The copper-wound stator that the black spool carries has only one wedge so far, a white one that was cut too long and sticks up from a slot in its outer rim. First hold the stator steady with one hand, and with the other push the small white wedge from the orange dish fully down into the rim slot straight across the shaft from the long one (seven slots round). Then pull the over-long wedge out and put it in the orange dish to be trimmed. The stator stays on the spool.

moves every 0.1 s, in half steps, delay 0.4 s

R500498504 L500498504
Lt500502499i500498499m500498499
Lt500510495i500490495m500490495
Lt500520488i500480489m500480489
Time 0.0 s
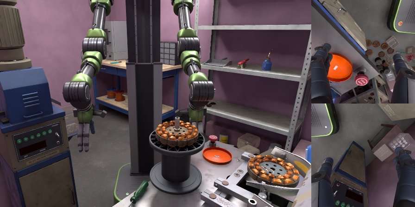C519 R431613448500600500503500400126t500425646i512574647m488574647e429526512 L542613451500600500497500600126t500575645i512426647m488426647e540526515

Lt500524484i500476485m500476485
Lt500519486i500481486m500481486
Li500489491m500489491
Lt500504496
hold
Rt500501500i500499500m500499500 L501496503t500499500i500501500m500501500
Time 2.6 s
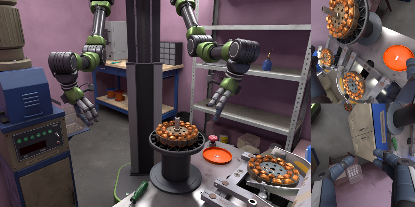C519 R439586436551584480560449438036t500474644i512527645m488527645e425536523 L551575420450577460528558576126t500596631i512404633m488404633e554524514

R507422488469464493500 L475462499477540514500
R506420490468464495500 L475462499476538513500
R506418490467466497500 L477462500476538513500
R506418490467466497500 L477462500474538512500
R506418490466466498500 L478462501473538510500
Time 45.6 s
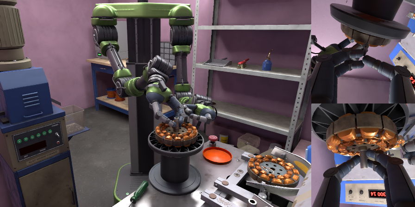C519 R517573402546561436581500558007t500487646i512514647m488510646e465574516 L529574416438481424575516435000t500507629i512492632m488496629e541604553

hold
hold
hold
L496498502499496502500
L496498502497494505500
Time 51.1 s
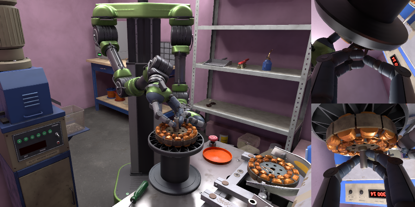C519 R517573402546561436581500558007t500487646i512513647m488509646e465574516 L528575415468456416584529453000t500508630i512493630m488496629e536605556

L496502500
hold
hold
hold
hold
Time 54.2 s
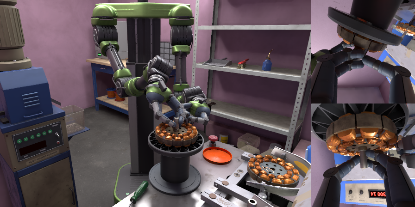C519 R517573402546561436581500559007t500487646i512513647m488509646e465574516 L527575414450499414583526451000t500507629i512494630m488496629e539603551

L495496497521502485500
L494496499520502486500
L494496499520502486500
hold
hold
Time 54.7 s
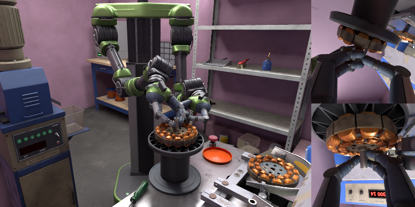C519 R517573402546561436581500559007t500487646i512513647m488509646e465574516 L527575413449517415585525454000t500507629i512494630m488496629e538601546

hold
L494498499
hold
hold
R498498503499494502500t500508497i500492497 L496498502495496504500
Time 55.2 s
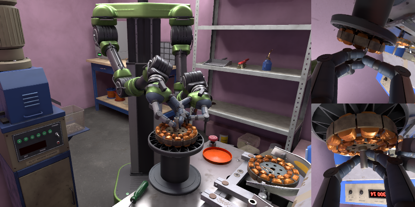C519 R517573402546561436581500559007t500487645i512513648m488510647e465574516 L527575413450530419586523455000t500507629i512494631m488497628e538599541

R498498503499488502500m500496498 L500496504491494511500
R496498502497482501500t500507497 L500496507485490517500
R496498502498478499500 L502496508483490520500
R496498502498474499500i500493497 L502498508483488520500
R495498501500474500500m500497499 L502500508482488522500
R495498501500476500500i500492497 L501500505482488522500
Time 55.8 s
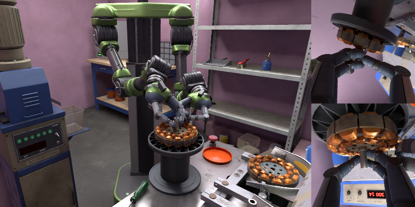C519 R517573402548562438579500561007t500487646i512514648m488510647e464574516 L527575413450528418586524456000t500507629i512494631m488496629e538600542

R496496502500480500500t500506498 L501502505482490522500
R496496502498484499500 L501500505485490521500
R496498502498488499500 L500502504486492520500
L498500503488492516500
R498498503 L498500503490494513500
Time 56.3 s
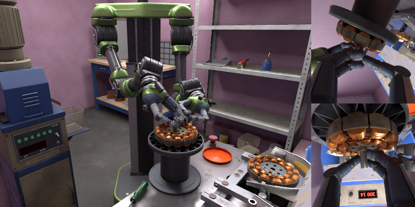C519 R517573402559562447567500575007t500488645i512514647m488510647e460575514 L528575414455508411585533460000t500507629i512494631m488496629e538602548

L498500503
hold
hold
hold
L497498501
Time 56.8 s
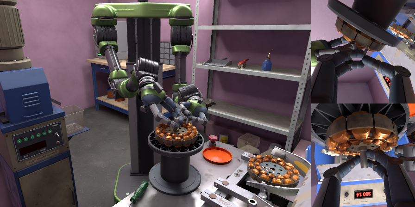C519 R517573402562561451562500579007t500488645i512514647m488509647e459576514 L528575414460495409583540461000t500507629i512494631m488496629e537604552

hold
L497500501
L497500501
L497500501502498501500
L499500502502496501500
L499500502502496501500
L499500502503494499500
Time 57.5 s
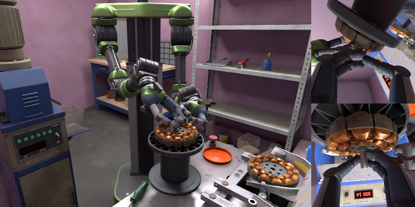C519 R517573402562561451562500579007t500488645i512514647m488509647e459576514 L528575414460494408583541461000t500507629i512494631m488496629e537604552

hold
L499500502503498499500
hold
hold
hold
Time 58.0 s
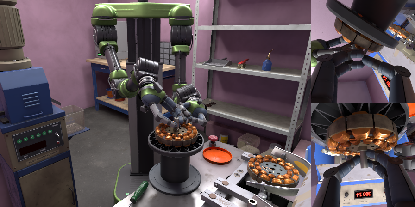C519 R517573402562561451562500579007t500487645i512514647m488509647e459576514 L528576414463495407584541464000t500507629i512494631m488496629e537604552

L501500503494504506500
L501502503488508512500
L502502504485512517500
L502504504484514516500
Lt500499500i500503498
Lm500501500
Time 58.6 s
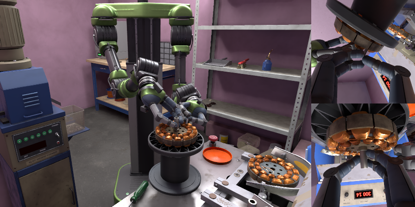C519 R517573402562561451562500579007t500487645i512514647m488509647e459576514 L528576414463495407583542464000t500507629i512494631m488496629e537604552

hold
hold
Li500504498
hold
hold
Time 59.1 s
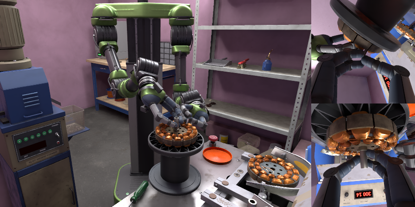C519 R517573402562561451562500579007t500487645i512514647m488509647e459576514 L528576414457483411576546454000t500505628i512494631m488496629e538604554

L500496504
L501492505
L505488510
L510482515
L518480525
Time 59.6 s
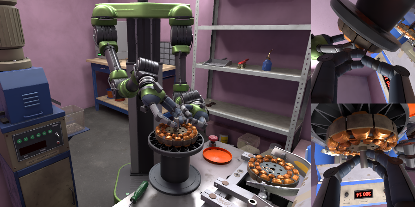C519 R517573402562561451562500579007t500487645i512514647m488509647e459576514 L528576414457483411576546454000t500505628i512494631m488496629e538604554

L523480532t500498499
L527484533511502493500
L525490529524504484500
L525496524533506476500
L526500523535508472500
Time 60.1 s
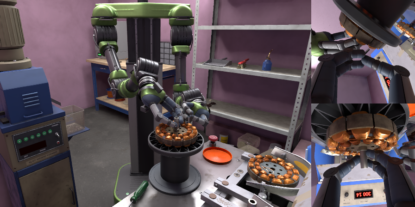C519 R517573402562561451562500579007t500487645i512514647m488509647e459576514 L530574416457483411576546454000t500506628i512495631m488496629e538605555

L527504521537508473500
L527508521537508473500
L528514519537508473500
L529518517538508471500
L531520514538506471500
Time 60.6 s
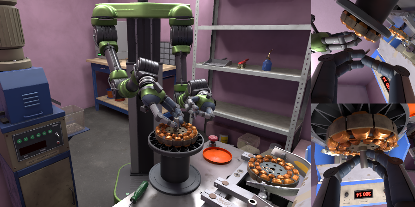C519 R517573402562561451562500579007t500487645i512514647m488509647e459576514 L536573422454502411580544459000t500505628i512495631m488496629e540604554

L531524514538506471500
L532528512537506473500
L531530511537506473500
L530534509537508473500
L528536508538506471500
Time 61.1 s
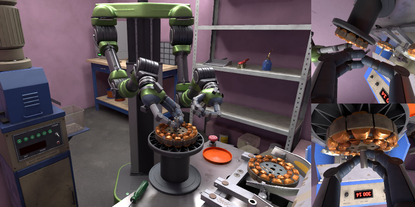C519 R517573402562561451562500579007t500487645i512514647m488509647e459576514 L542577425453535419586537466000t500505628i512495631m488496629e543601546

L528540508538506471500
L526542506538506471500
L525544505537508473500
L523546504537508473500
L521548503537506473500
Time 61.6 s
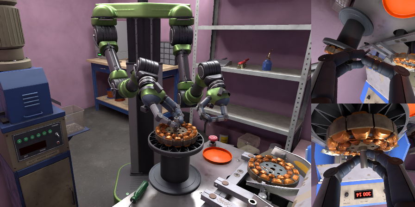C519 R517573402562561451562500579007t500487645i512514647m488509647e459576514 L549585427459564435591529470000t500505628i512495631m488496629e545597537

L520550502538506471500
L516552500538506471500
L513556501538506471500
L512556500535506472500
Rt500505498m500497498 L507558500535506472500
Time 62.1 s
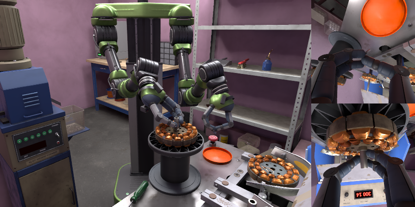C519 R517573402562561451562500579007t500487645i512514647m488509647e459576514 L555596428471585457594518472000t500505628i512495631m488496629e545592529

L503558499537506473500
L502558501534506474500
L499556502526506480500
L499550502
L498538503
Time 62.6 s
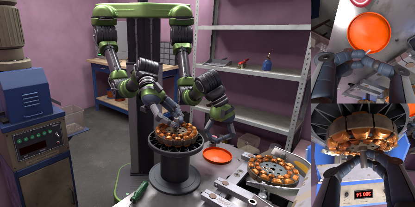C519 R517573402562561451562500579007t500487645i512514647m488509646e459576514 L559608429488598483595507471000t500505628i512495631m488496629e542587522

L498526503
L498518503
L499512502
hold
L499502502
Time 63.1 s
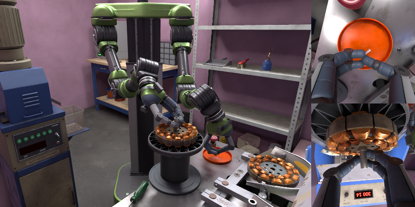C519 R517573402562561451562500579007t500487645i512514647m488509646e459576514 L560620429500600500595500468000t500505628i512495631m488496629e540584519

Li500501500
hold
hold
hold
Lt500499500i500501500
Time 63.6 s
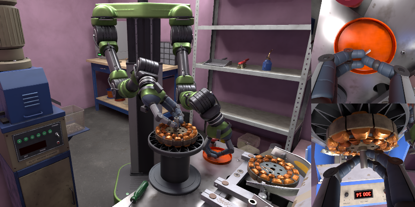C519 R517573402562561451562500579007t500487645i512514647m488509646e459576514 L560623429500600500595500468000t500505628i512495631m488496629e540585519

Lt500501500i500499500m500499500
Lt500504500i500496499m500497500
Lt500507500i500492499m500493500
Lt500510501i500490500m500490501
Lt500508501i500492500m500491501
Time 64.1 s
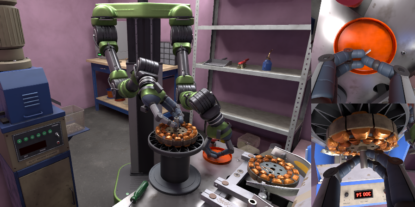C519 R517573402562561451562500579007t500487645i512514647m488509646e459576514 L560623429500600500595500468000t500505628i512495631m488496629e540585519

hold
hold
Lt500501500
hold
hold
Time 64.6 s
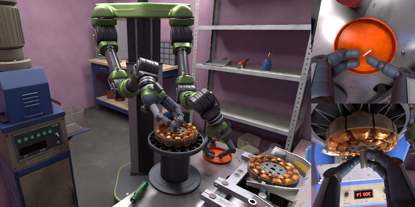C519 R517573402562561451562500579007t500487645i512514647m488509646e459576514 L560623429500600500595500468013t500515629i512485631m488486630e540585519

hold
L498492503
L497486501500502500500
L498482499500512500500
L500482496500526500500
L499482497498536499500
L497484501498540499500
L495486504498542499500
L495490504500540500500
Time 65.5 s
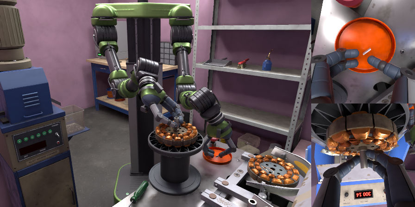C519 R517573402562561451562500579007t500487645i512514647m488509646e459576514 L560621429500600500594500466016t500517629i512484631m488484630e540585519

L497494505500528500500
hold
L498498503500506500500
hold
hold
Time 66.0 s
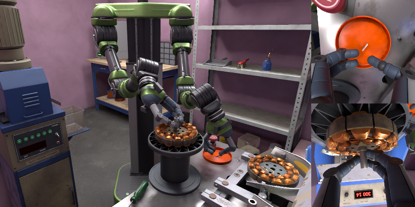C519 R517573402562561451562500579007t500487645i512514647m488509646e459576514 L559619428500600500581500442016t500517629i512484631m488484630e541587522

hold
L499506509500492500500
L500514516500486500500
L497520517500486500500
L496518514
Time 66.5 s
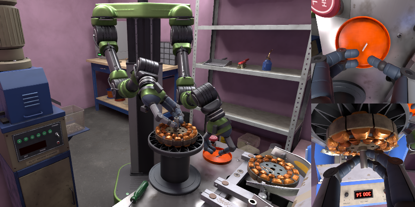C519 R517573402562561451562500579007t500487645i512514647m488509646e459576514 L559618428500600500577500436016t500517629i512484631m488484630e541588523

L496512511
L494506510
L493502512
L493500512
Rt500505499i500491497m500498500 L494498510
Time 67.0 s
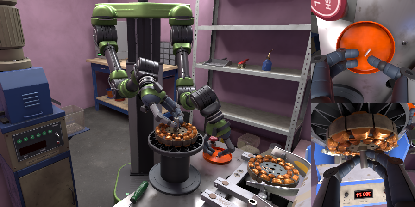C519 R517573402562561451562500579007t500487645i512514647m488509646e459576514 L559622431500600500581500442016t500517629i512484631m488484630e541589524

L495494509
L497490505
L499486502
L501482491
L502482485
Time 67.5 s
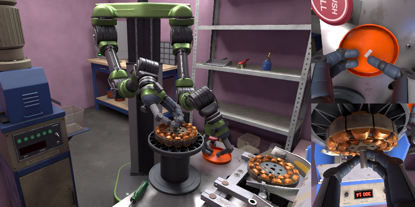C519 R517573402562561451562500579007t500487645i512514647m488509646e459576514 L558623432500600500581500442016t500517629i512484631m488484630e540590526

L503486488
L501492494
hold
hold
hold
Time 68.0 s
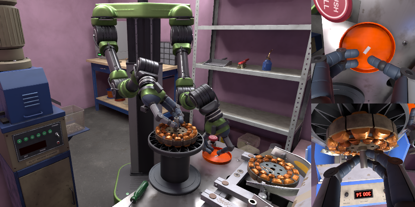C519 R517573402562561451562500579007t500487646i512513647m488509647e459576514 L559620431500600500581500442016t500517629i512484631m488484630e540589524

L498506503500502500500
L497512505500504500500
L497516505
L498514503
L499512502500502500500
L499510502
L499508502
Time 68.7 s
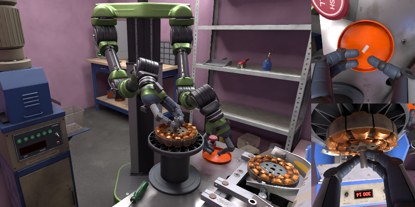C519 R517573402562561451562500579007t500487646i512513647m488509647e459576514 L559620430500600500581500441016t500517629i512484631m488484630e541589524

L498506503
L498504503
hold
Lt500501501
hold
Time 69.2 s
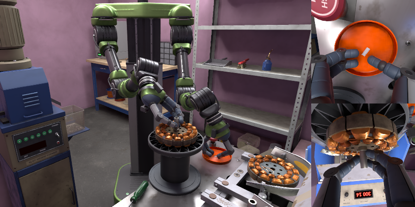C519 R517573402562561451562500579007t500487646i512513647m488509647e459576514 L559623431500600500580501440016t500517629i512484631m488484630e541589525

L498504503500500500500m500499501
hold
L496502502t500496501i500505500m500504500
L495500504m500505500
Lt500496501i500505500m500505500
L495502504t500496501i500505500m500505500
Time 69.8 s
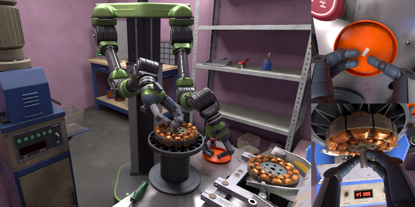C519 R517573402562561451562500579007t500487646i512513647m488509647e459576514 L559624430500600500580500440015t500516629i512484631m488484630e541590525

Lt500496501i500505500m500505500
L498504503t500496500i500505500m500505500
Lt500495500i500505500m500505500
Lt500499499i500501499m500501499
Lt500498499i500503498m500501499
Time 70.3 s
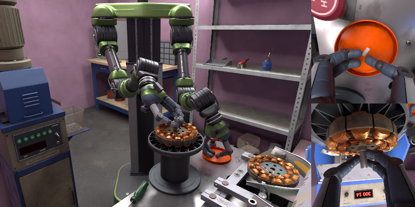C519 R517573402562561451562500579007t500487646i512513647m488509647e459576514 L559623430500600500580500440005t500512629i512489631m488489631e540590525

Lt500498498
Lt500497499i500504498m500501499
hold
hold
hold
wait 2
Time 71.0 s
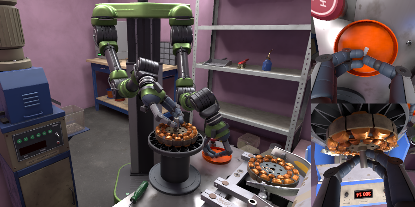C519 R517573402562561451562500579007t500487646i512513647m488509647e459576514 L559624430500600500580500440000t500508628i512492631m488494630e540590525

hold
hold
Lt500499500i500502499
Lt500500499i500501500
Lt500502500i500498500m500498500
Lt500503500i500497500m500497500
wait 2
Lt500502501i500498501
Li500498501
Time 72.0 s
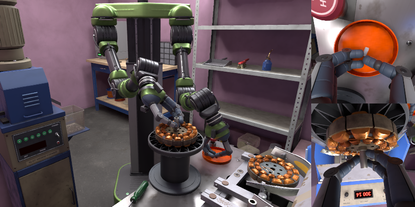C519 R517573402562561451562500579007t500487646i512513647m488509647e459576514 L559624430500600500580500440000t500508628i512492630m488494629e540590525

L498500503
L498496503i500498501
L496496502t500502502
Li500498501
L496498500i500500501
L496502500i500501500
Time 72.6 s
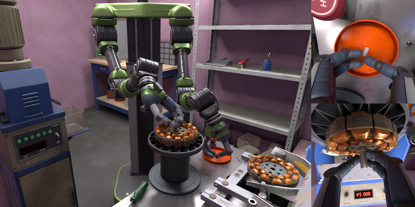C519 R517573402562561451562500579007t500487646i512513647m488509647e459576514 L559624431500600500580500440001t500510628i512490630m488492629e540590525

L497504501
hold
hold
hold
hold
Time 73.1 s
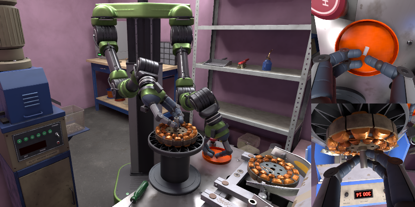C519 R517573402562561451562500579007t500487646i512513647m488509647e459576514 L558623430500600500580500440003t500511629i512489631m488492629e540590525

L498500503
L501498503
L501500503
L501502503
hold
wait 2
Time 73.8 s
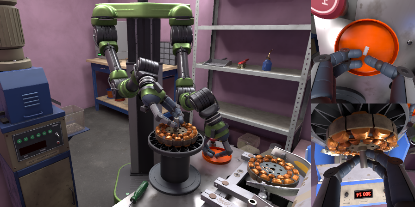C519 R517573402562561451562500579007t500487646i512513647m488509647e459576514 L558623430500600500580500440003t500511629i512490631m488492629e540590525

Ri500493497m500497498
Lt500501501
hold
hold
L500496504
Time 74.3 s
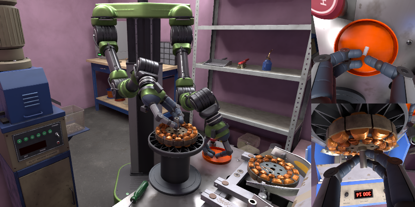C519 R517573402562561451562500579007t500486646i512513647m488509647e459576514 L558624430500600500580500440003t500511629i512490631m488492629e540590525

L500494504
hold
L500496504t500501500
Rt500507497i500495498 L498502503
L498504503t500499500m500499501
L498504503m500498501
hold
